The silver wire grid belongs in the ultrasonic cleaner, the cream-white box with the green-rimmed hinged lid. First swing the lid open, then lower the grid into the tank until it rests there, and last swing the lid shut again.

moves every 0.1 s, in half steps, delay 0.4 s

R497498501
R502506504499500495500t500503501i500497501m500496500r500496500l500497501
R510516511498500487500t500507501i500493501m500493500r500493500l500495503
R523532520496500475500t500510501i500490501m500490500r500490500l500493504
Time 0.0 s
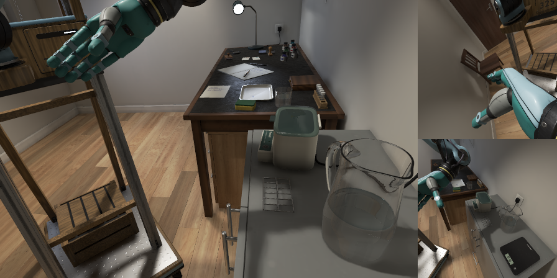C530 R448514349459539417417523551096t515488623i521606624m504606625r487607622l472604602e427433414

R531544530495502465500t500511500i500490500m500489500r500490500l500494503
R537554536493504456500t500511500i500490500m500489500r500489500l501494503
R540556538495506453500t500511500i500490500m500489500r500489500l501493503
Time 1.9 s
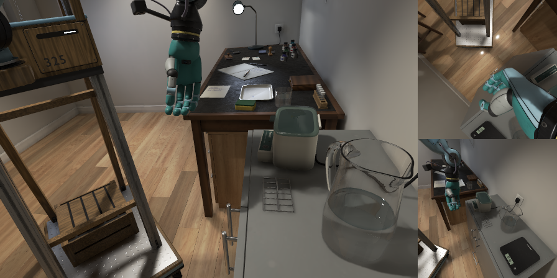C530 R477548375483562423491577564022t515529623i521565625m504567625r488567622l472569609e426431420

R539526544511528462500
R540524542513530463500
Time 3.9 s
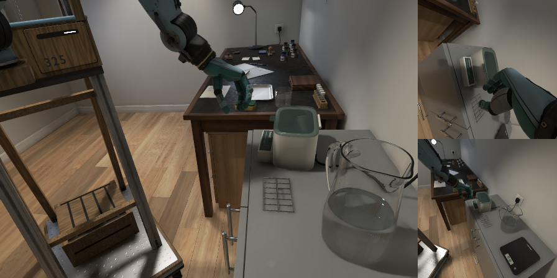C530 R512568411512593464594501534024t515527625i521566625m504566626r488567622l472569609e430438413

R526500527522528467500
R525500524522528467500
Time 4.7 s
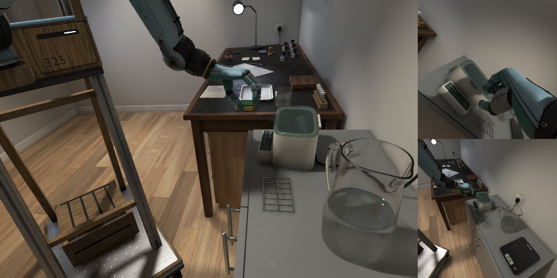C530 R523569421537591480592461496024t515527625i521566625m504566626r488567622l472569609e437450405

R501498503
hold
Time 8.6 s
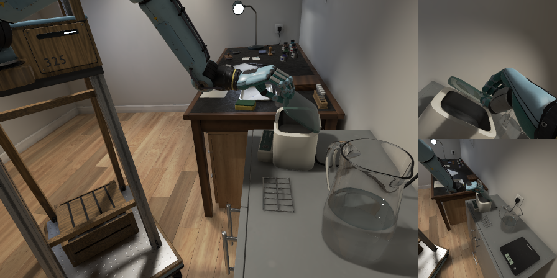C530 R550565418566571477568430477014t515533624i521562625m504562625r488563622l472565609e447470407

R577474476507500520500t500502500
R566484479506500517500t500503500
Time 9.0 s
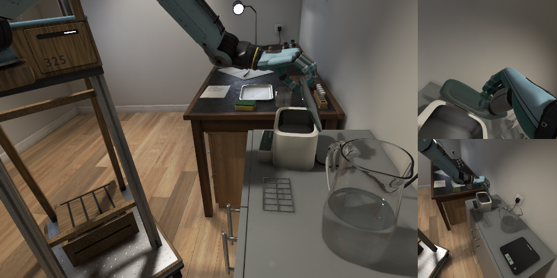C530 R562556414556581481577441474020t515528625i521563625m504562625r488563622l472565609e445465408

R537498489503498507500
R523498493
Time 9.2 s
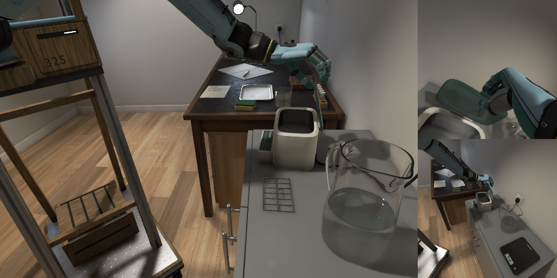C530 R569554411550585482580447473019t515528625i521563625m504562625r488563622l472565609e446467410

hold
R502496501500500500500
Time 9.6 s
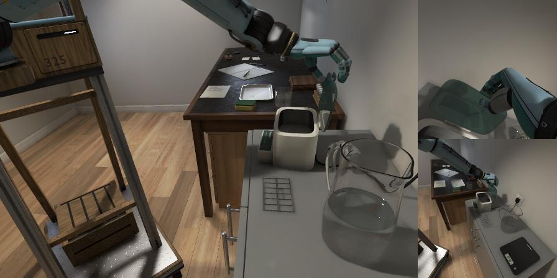C530 R578553408544589485584454472017t515531625i521563625m504562625r488564622l472565609e449472414

hold
R501480498t500499499i500502500m500502500r500501500l500502500
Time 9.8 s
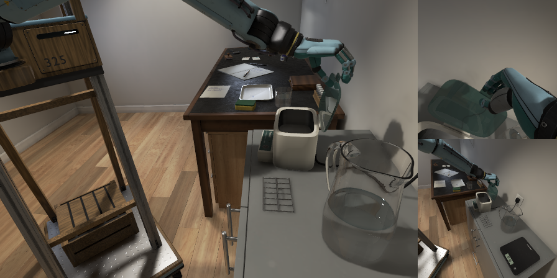C530 R579554408543589486584454472017t515530625i521563625m504562625r488564622l472565609e449474414

R502462497
R486448492i500501500
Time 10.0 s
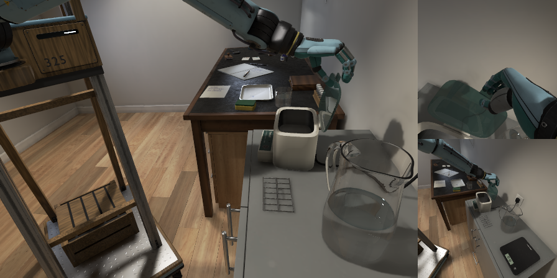C530 R579554408543589486585454472017t515530625i521563625m504562625r488564622l472565609e449474414

R459448487e473434470
R421464476498498499500
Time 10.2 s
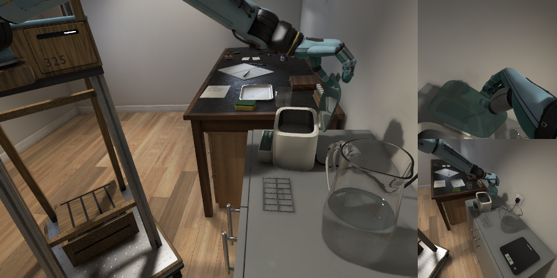C530 R579554408543589486584454472017t515530625i521563625m504562625r488564622l472565609e449474415

R396486468499496497500
R384514457499492497500
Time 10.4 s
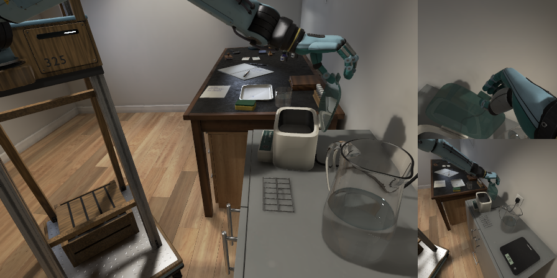C530 R580550408543589486584454472020t515529624i521564625m504564625r488564622l472567609e449473415

R387536447500492496500
R398554437500492496500
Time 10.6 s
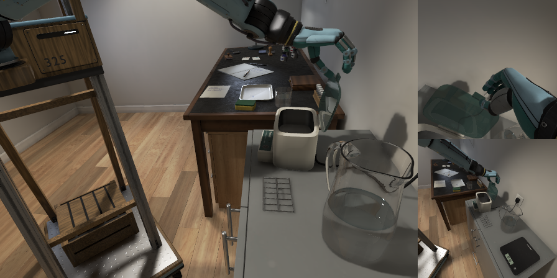C530 R576546407543589486584454472020t515529624i521564625m504564625r488564622l472567609e447468413

R411566431500492496500
R420576427499492497500e469534396
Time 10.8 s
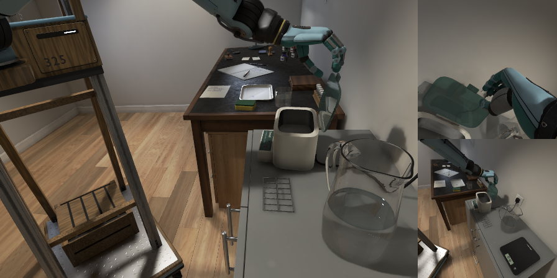C530 R567545403544588485584453473020t515529624i521564625m504564625r488564622l472567609e443460407

R424582429500492500500
R427586436
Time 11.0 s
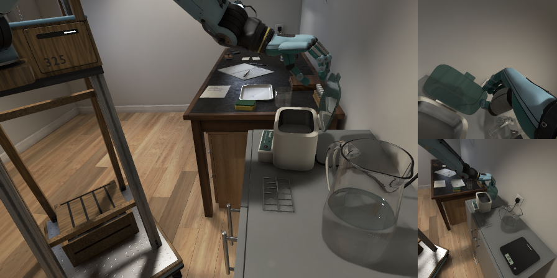C530 R558549399546588486584452475020t515529624i521564625m504564625r488564622l472567609e439456399

R428588441502494501500
R429590446501496503500
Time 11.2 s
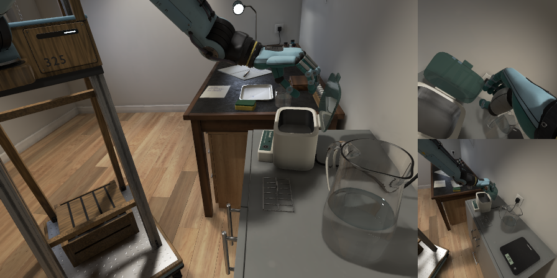C530 R551555393547587487584451477020t515529624i521564625m504564625r488564622l472567609e436457391

R430590449502496504500
R434586454502496504500
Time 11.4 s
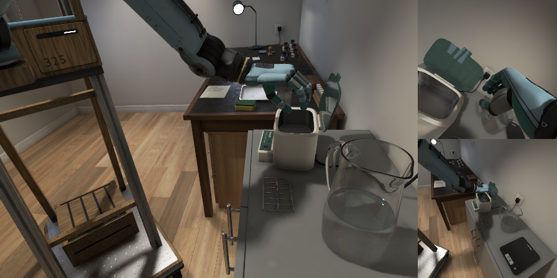C530 R545562387547587488585451479020t515529624i521564625m504564625r488564622l472567609e433460382

R440582460501496505500
R453566470
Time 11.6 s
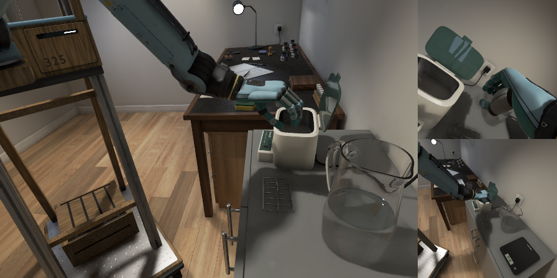C530 R539570382547587489585451480020t515529624i521564625m504564625r488564622l472567609e431464375

R466546480
R478526489
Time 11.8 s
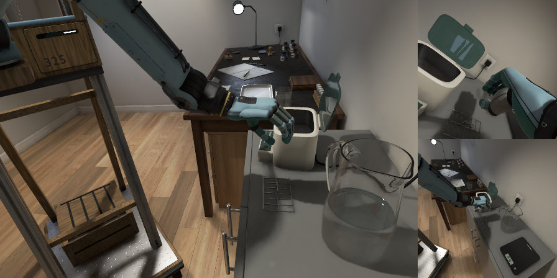C530 R533577378546588490586452481020t515529624i521564625m504564625r488564622l472567609e429469370

hold
hold
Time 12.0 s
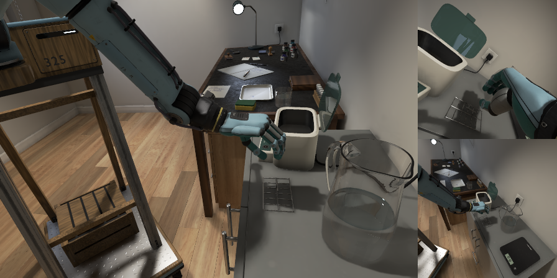C530 R528584374545589490587454482020t515529624i521564625m504564625r488564622l472567609e428473365

hold
hold
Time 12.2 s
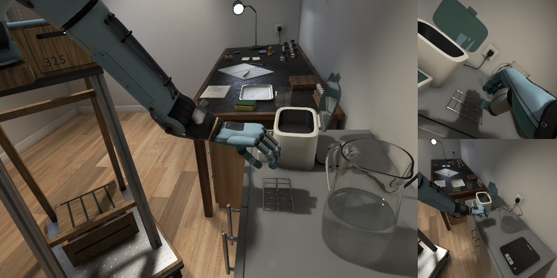C530 R525588372545589491587454482020t515529624i521564625m504564625r488564622l472567609e427476363

R510508499501500510500
R524518495504498521500
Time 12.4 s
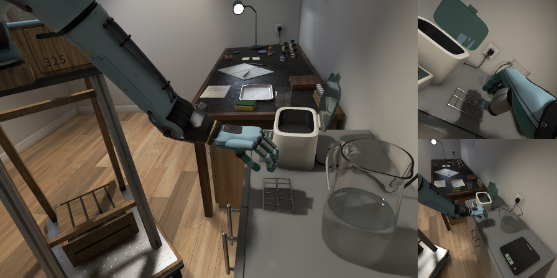C530 R524589372545589491587454482020t515529624i521564625m504564625r488564622l472567609e426477362

R537534492507498532500
R544544489508498537500
R539550493507498532500t500500501
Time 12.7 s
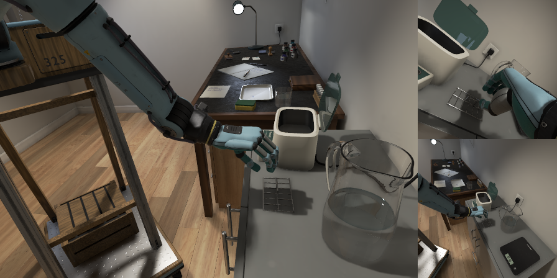C530 R524590372545589491587455482020t515529624i521564625m504564625r488564622l472567609e426477362

R530548497505500524500
R515544498502500513500
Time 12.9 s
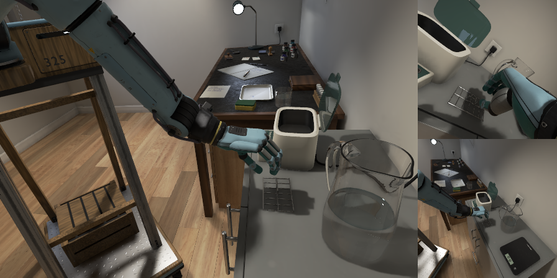C530 R527592372538592492590461482020t515529624i521564625m504564625r488564622l472567609e428477363

R507538500
R501524498
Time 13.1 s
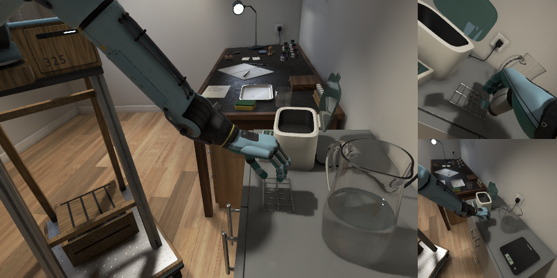C530 R530597370528596495594472481020t515529624i521564625m504564625r488564622l472567609e431478367

hold
hold
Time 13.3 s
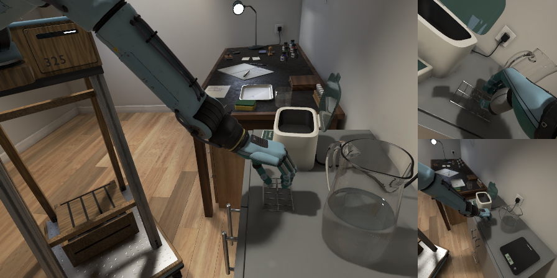C530 R532601370521598496596478481020t515529625i521564625m504564625r488564622l472567609e434481371

R499498502
hold
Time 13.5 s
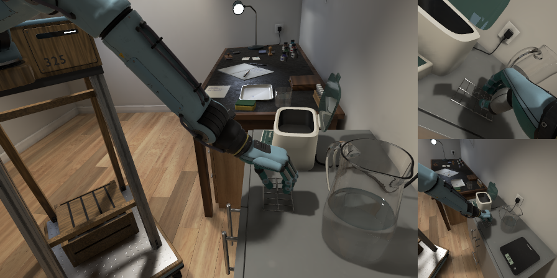C530 R533604370520598496596480481020t515529625i521564625m504564625r488564622l472567609e436484372

hold
Rt500505500i500496500m500496500r500496500l500496500
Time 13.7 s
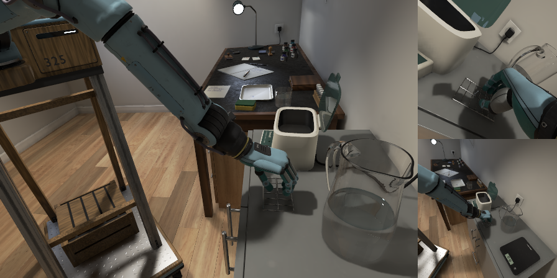C530 R533605370520598496596479481020t515529625i521564625m504564625r488564622l472567609e436486372

Rt500506500i500495500m500495500r500495500l500495500
Rt500506500i500495500m500495500r500495500l500495500
Rt500506500i500494500m500495500r500494500l501495500
Rt500506500i500494500m500495500r500494500l501495500
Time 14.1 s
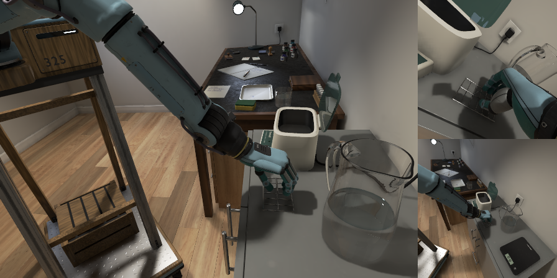C530 R533605370520598496596479481020t515529625i521564625m504564625r488564622l472567609e436486373

Rt500506500i500494500m500495500r500494500l500495500
Rt500506500i500494500m500495500r500494500l500495500
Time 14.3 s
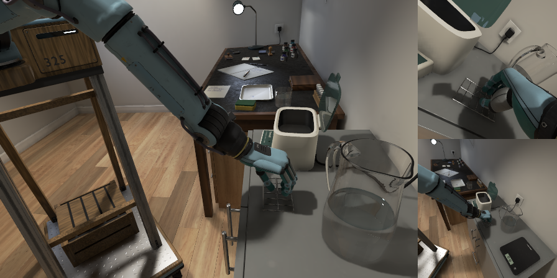C530 R533605370520598496596479481012t515534625i521560626m504561625r488561622l472563609e436486373

Rt500504499i500498499m500499500l500495500
Rt501507497i500496498m500499499r500496500l500494500
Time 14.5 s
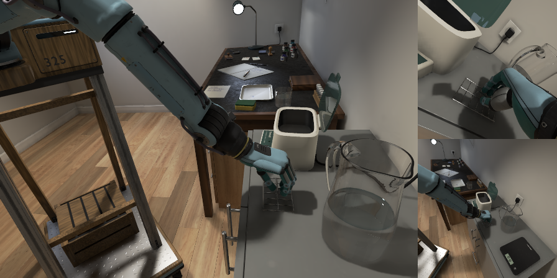C530 R533605370520598496596479481006t515537625i521557626m504558625r487558622l472560609e436486373

Ri499496497l500496500
R497490501i500499499
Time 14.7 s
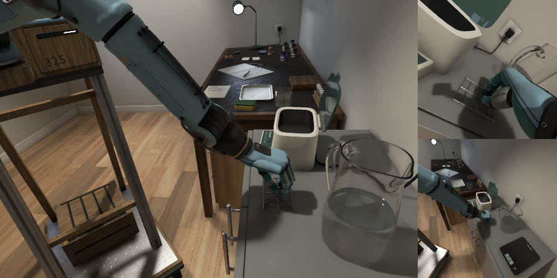C530 R533605370520598496596479481001t515539625i521555626m504555626r487554622l472557609e436486372

R499478502t501507498
R499458502
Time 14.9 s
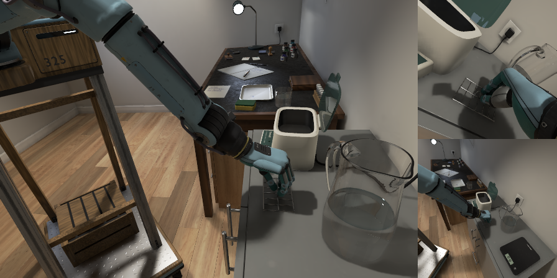C530 R533605370520598496596479481001t515539626i521554627m504555626r487551622l472554609e436486372

R499442502i500496498m500498499
R497434501
